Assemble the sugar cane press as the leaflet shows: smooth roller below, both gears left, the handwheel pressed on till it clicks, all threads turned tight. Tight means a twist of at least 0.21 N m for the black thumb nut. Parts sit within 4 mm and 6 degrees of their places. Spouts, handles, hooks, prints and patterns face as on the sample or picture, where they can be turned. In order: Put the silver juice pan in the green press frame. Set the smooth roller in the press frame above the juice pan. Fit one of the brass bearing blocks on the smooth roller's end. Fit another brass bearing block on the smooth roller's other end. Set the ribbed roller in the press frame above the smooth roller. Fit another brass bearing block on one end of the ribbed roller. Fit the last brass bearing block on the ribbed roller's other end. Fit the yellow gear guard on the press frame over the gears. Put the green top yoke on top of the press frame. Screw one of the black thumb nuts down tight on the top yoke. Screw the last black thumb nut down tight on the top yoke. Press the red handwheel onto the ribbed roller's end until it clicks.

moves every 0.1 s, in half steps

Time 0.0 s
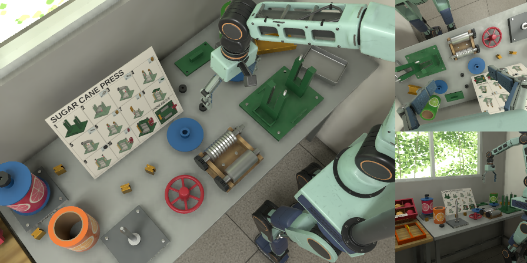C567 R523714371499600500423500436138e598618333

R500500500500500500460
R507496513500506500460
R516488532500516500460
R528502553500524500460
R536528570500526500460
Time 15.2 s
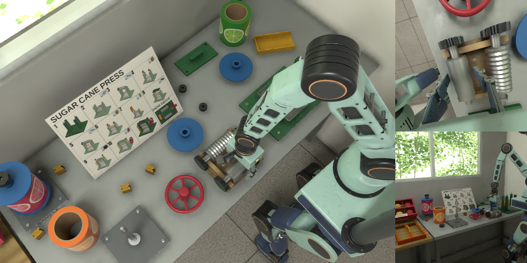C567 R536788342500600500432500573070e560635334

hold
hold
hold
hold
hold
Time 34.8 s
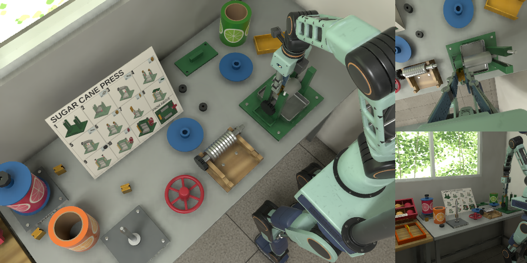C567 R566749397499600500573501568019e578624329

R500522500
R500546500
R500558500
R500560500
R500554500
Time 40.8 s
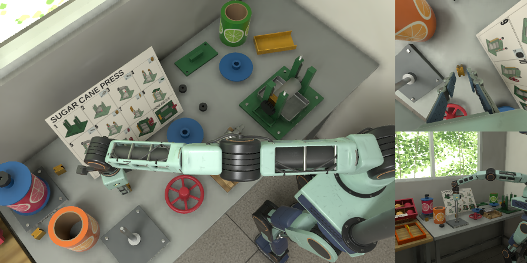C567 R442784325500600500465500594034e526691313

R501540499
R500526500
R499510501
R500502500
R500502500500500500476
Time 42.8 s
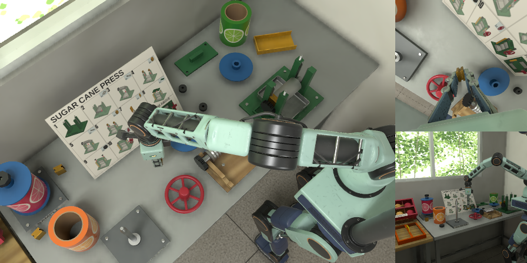C567 R470771342499600500486500599019e540656309

R589462559501518499500
R589462556500516497500
R588462557500516497500
R588462557500518497500
R586462556500518497500
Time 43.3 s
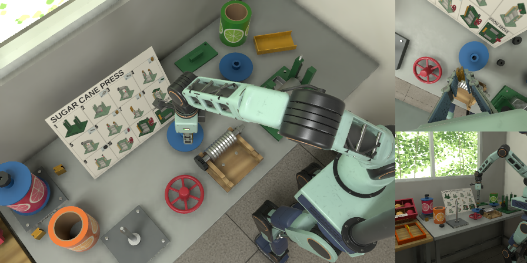C567 R494761358499600500502500600019e553640314

R586462559500518497500e541462514
R588462560501518499500
R586462556501516499500
R588462557500516497500
R588462557500518497500
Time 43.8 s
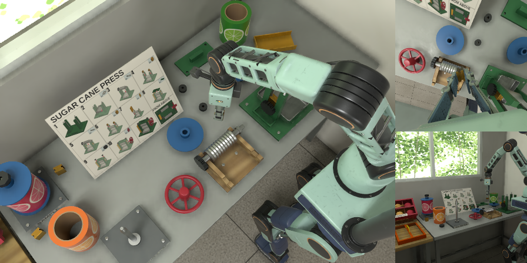C567 R521750375499600500521500598019e566630319

R586462559501518499500
R588462557500518500500
R586462556499516499500
R588462557500518497500
R588462557501518499500
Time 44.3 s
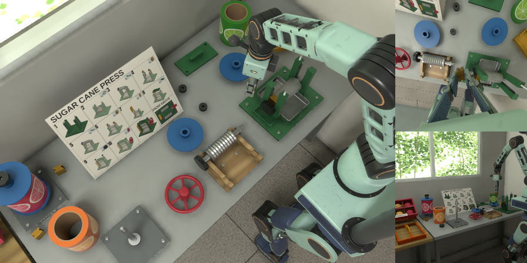C567 R545740391500600500537501593019e579623325

R588462557501518499500
R586462559501516499500
R586462559501516499500
R586462559500518500500
R588468557499520499500
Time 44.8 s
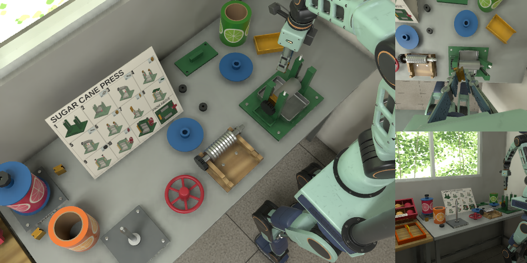C567 R570730407499600500552500585019e589620331

R588478557500520497500
R582508554501522499500
R572542547501526499500
R551574534501526499500
R524584516501520499500
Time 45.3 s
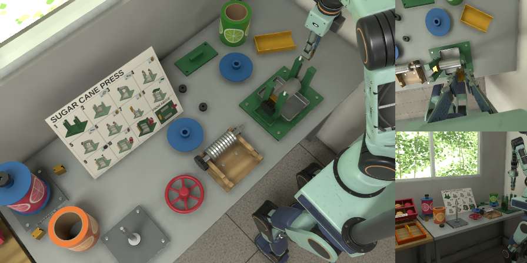C567 R590733420500600499568501573019e581624344

R510554504501510499500
R501518499
hold
hold
R499498501
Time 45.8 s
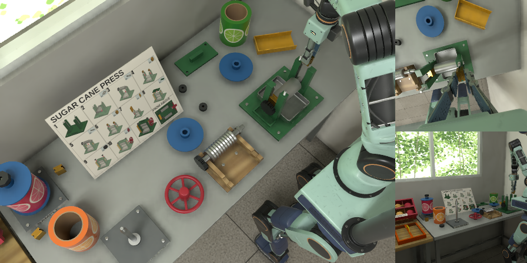C567 R592743421500600500573500568019e578627347

hold
hold
R501502501499500499500
R501504501
R500508500
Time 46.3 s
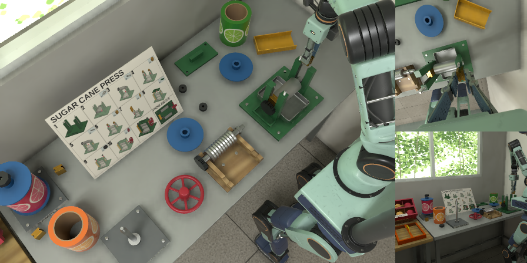C567 R592744421501600499573500568019e577628348

R500510500
R500510500
R500510500
R501510499
R500498500
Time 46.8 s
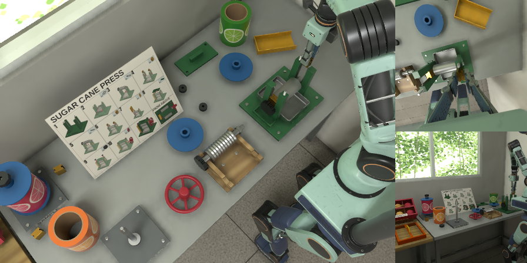C567 R592746421500600500573500569019e577628350

hold
hold
hold
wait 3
R501498499
R502498496
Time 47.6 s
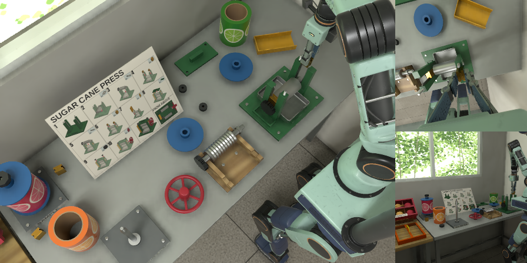C567 R592746421501600499573500568019e577628349

R500500497
R500504500
R500510500
R500498500
hold
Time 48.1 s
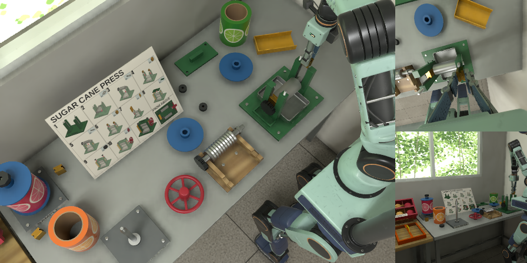C567 R592746421500600500573500569019e577628349

hold
hold
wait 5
R500502500
R500506500
R501510499
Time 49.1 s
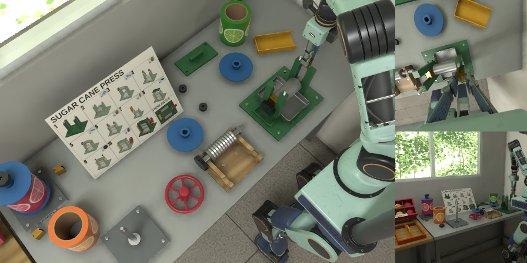C567 R592746421500600500573500569019e577628349

R500498500
hold
hold
hold
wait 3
R503498500
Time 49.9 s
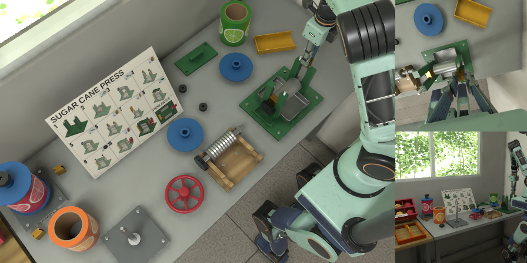C567 R592746421501600499573500568019e577628349

hold
R500502500
R500506500
R500498500
hold
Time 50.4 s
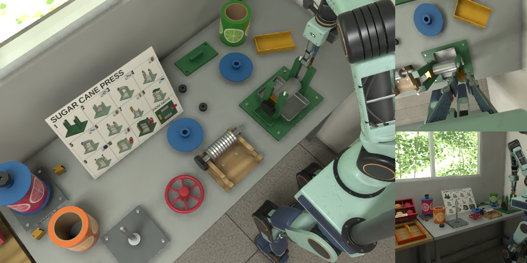C567 R592746421501600500573500569019e577628349

hold
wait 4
R500500500
R500504500
R500506500
hold
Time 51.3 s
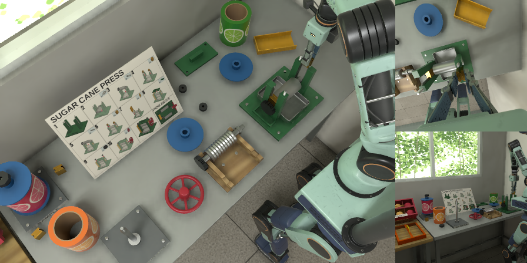C567 R592746421500600500573500569019e577628349

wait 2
R499506499
hold
R499504501
hold
R501504501
R503506497
hold
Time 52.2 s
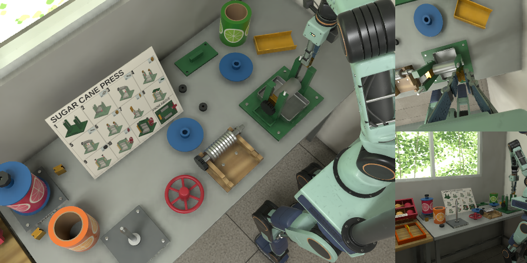C567 R592746421500600500573500569019e577628349

R502504496
R500504494
R499504493
R499502499
R501502501
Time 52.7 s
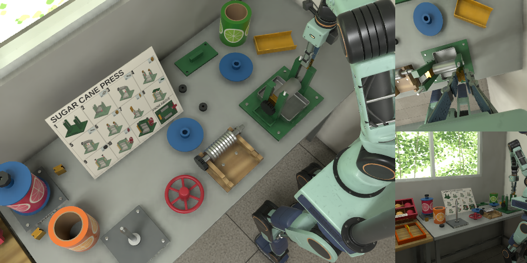C567 R592747420501600500573500568019e577628349

R501504501
R500504500
R500504500
R500504500
R500504500
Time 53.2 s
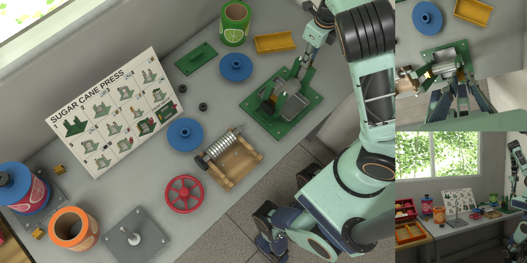C567 R592748421501600499573500568019e576629350

R500504500
R500504500
R500504500
R500504500
R500506500
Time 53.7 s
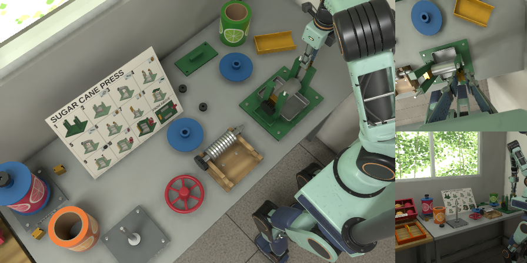C567 R592750421501600499573500568019e576629351

R500506500
R500504500
R500504500
R500504500
R500504500
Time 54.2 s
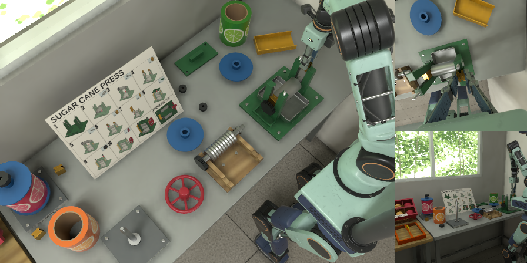C567 R592751421501600499573500568019e575630352

R500504500
R500504500
R500504500
R500504500
R500506500
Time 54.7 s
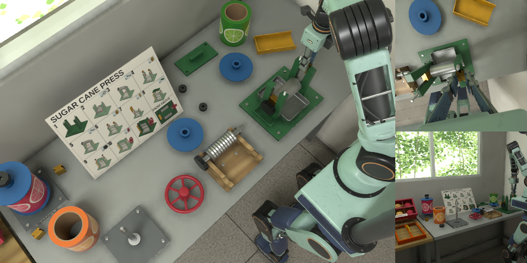C567 R592753421501600499573500568019e575631353

R500506500
R500504500
R501504499
R501504499
R500504500
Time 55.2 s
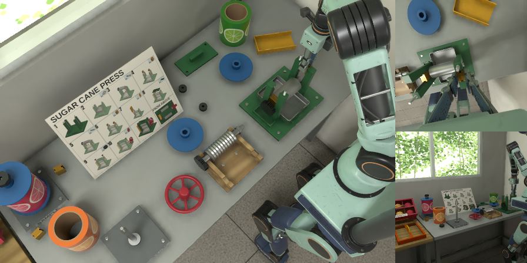C567 R592755421501600499573500569019e574631354

R500504500
R500504500
R500504500
R501506499
R501506499
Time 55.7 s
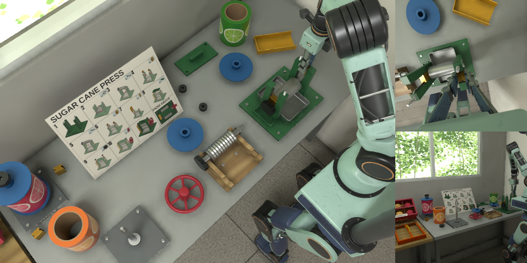C567 R592756421501600499573500569019e574632355

R500504500
R500504500
R500504500501500501500
R500504500
R500504500
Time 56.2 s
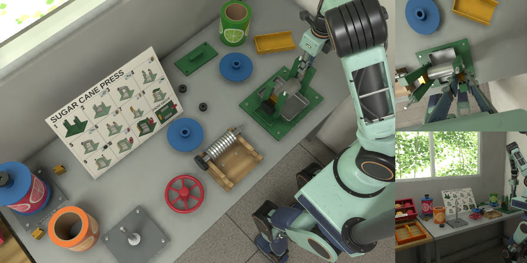C567 R592758421500600500573500568019e574632355

R500504500
R500504500
R500504500
R500504500
R500504500
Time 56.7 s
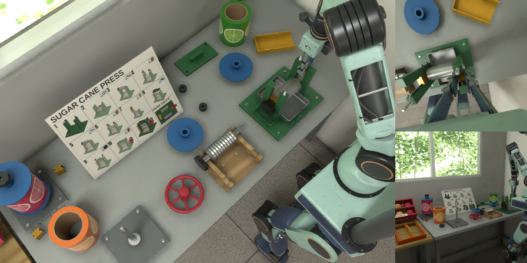C567 R592759421500600500573500568019e573633356

R500504500
R500506500
R500506500
R500504500
R500504500
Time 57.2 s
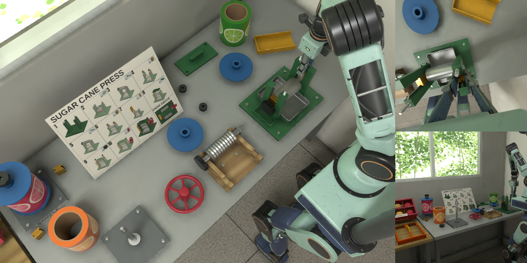C567 R592761421500600500573500568019e573633357

R501504499
R501504499
R500504500
R500504500
R500504500
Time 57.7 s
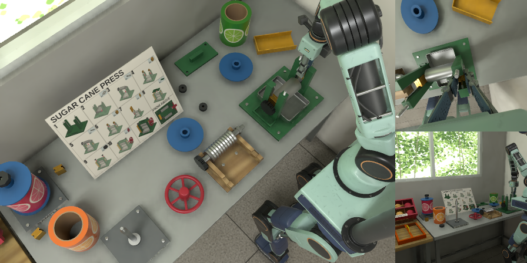C567 R592763421500600500573500569019e573634358

R500504500
R500504500
R500504500
R500504500
R500504500
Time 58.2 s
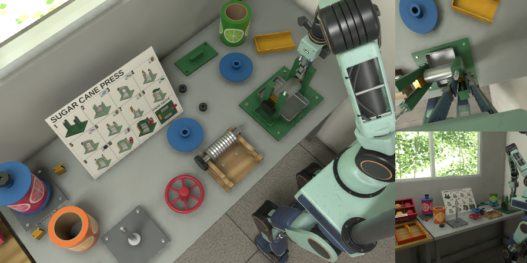C567 R592764421500600500573500568019e572635359

R500506500
R500506500
R501504499
R501502499
hold
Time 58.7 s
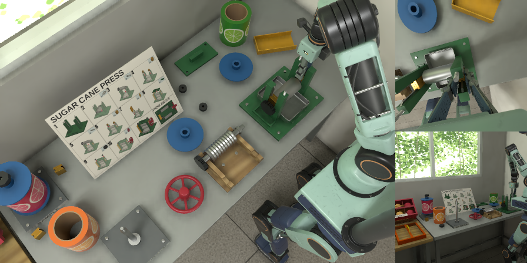C567 R592766421500600500573500568019e572635360

hold
R500498500
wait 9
R499508501499500499500
R497514503
R497514503499500499500
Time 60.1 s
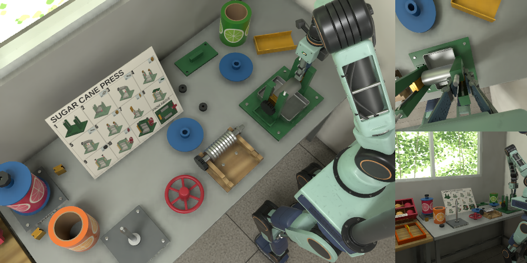C567 R592768421501600499573500568019e571637362

R499508501
hold
hold
hold
R499500501500500500510
R499500501500500500509
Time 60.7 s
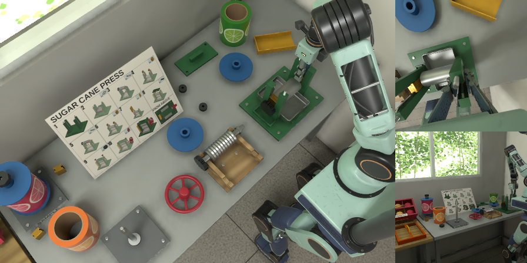C567 R592769421501600499573500568022e570638363

hold
hold
R501482499
R500452500
R500428500
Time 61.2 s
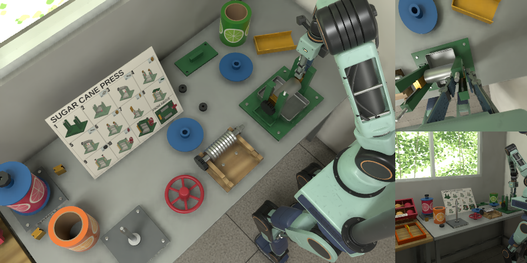C567 R592762421501600499573500568028e571635359

R500418500
R497414500500496500500
R497410500500486500500
R493416496499476501500
R485426487497468500500
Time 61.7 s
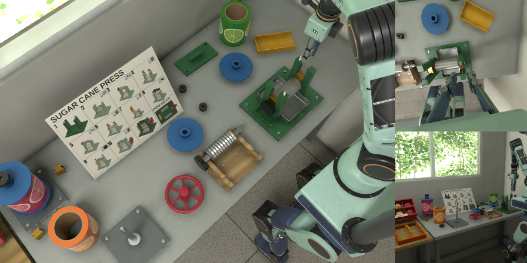C567 R591741421500600500566500575028e580626346

R474442478499464499540
R464462471500464500540
R453482462499464501540
R443500452497464500533
R436516445499464499500
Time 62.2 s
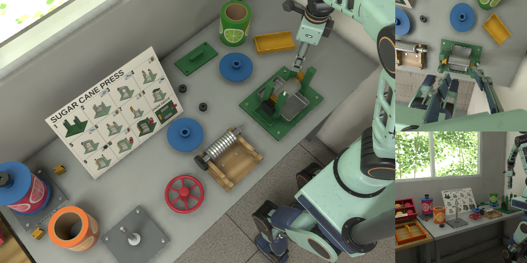C567 R578732410501600499534500594070e590620336

R431526442500464500500
R427534437499464501500
R427536437499466501500
R425536436499466501500
R425536436500464503500
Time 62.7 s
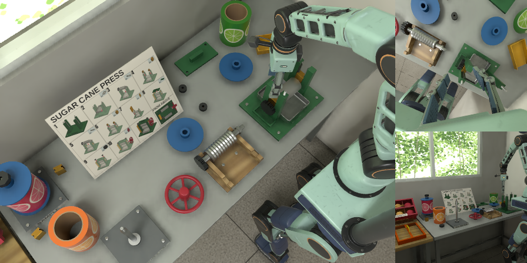C567 R560741394501600499504501600070e589619330

R427536437500466503500
R427536437499466501500
R427536437499464501500
R424536437499464501500
R425536436499466501500
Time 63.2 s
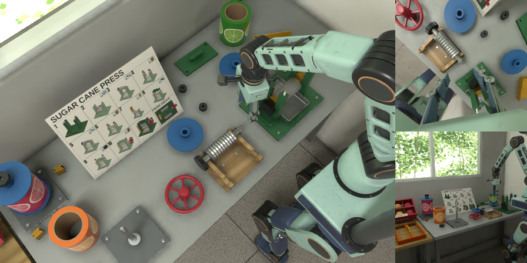C567 R537752375501600500467501594070e580622327

R424538437500466503500
R431542442500464503500e452524482
R440548449499464501500
R456558462499466501500
R474568478498468504500
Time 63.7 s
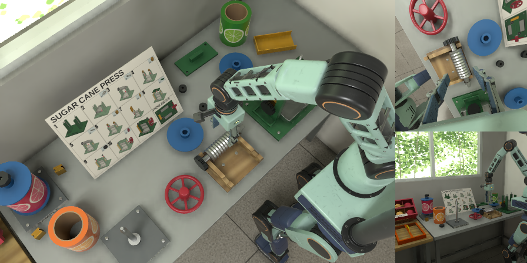C567 R521766362501600500438501578070e566630323

R486558488498476504500
R497528497
hold
hold
hold
hold
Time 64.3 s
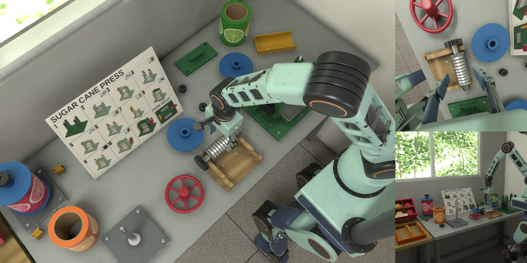C567 R520772361500600500432500573070e561633325

R500522500
R500544500
R499554499
R500552497
R501546499500500500500
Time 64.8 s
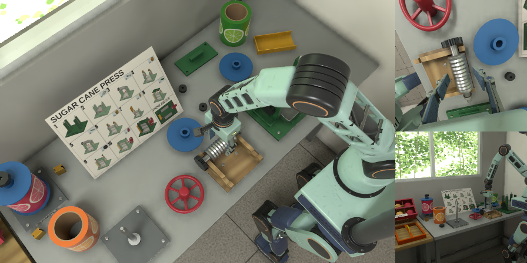C567 R520782360500600500432500573070e554639328

R500538500
R500524500
R500512500
hold
hold
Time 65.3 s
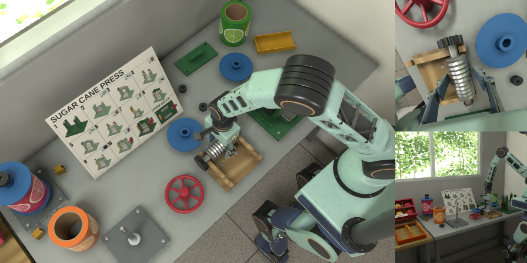C567 R520788360500600500432500573070e551642330

R501500499500500500472
hold
R500500500
hold
hold
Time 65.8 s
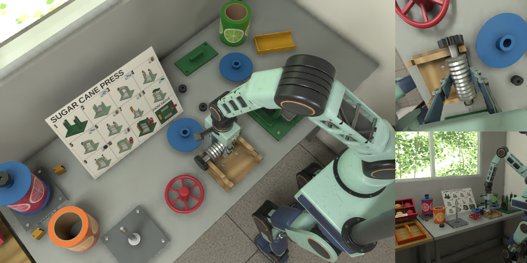C567 R520788360500600500432500573050e551642330

hold
R500496500
R499476501
R500450503
R499416501
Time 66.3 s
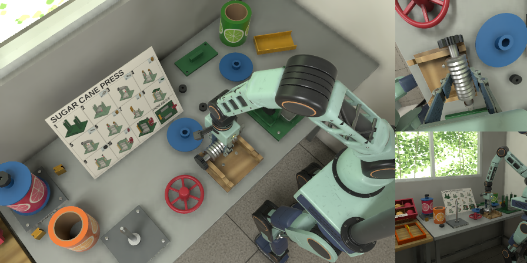C567 R520785361501600500432501573050e553640329

R501382504
R508374509
R515378516
R528390523500500500500
R535392533
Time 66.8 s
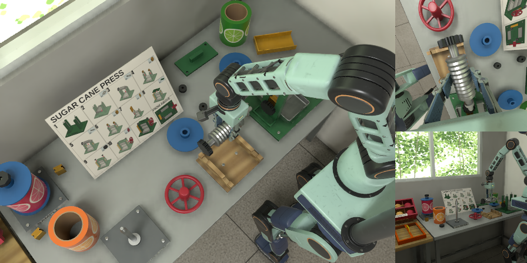C567 R524757364501600500432501573050e573626323

R544400541
R554408548
R562420554
R568428557
R572434561
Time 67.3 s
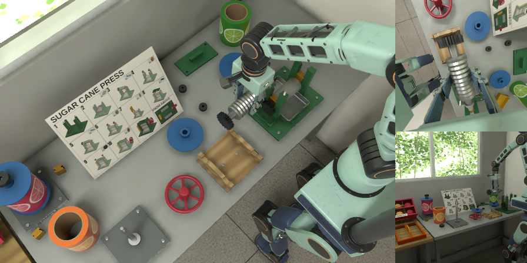C567 R538738375501600500432501573050e594618327

R573440563
R575442564
R575444564
R575450564
R576462566
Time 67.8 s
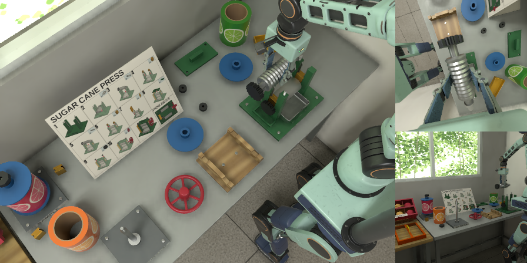C567 R561724394500600499432501573050e606616330

R575490564
R572520561
R554556545500500500500e429514526
R535576528e417522535
R515580513e431524538
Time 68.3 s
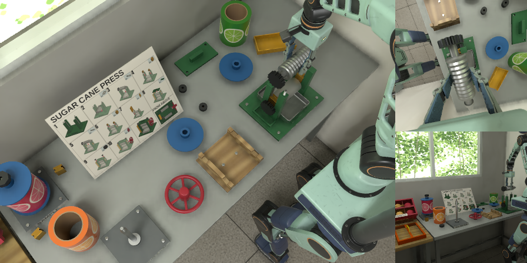C567 R577736408499600499432501573050e593619336

R507570504e450524537
R501538499e474516522
Re497504506
R500484497
hold
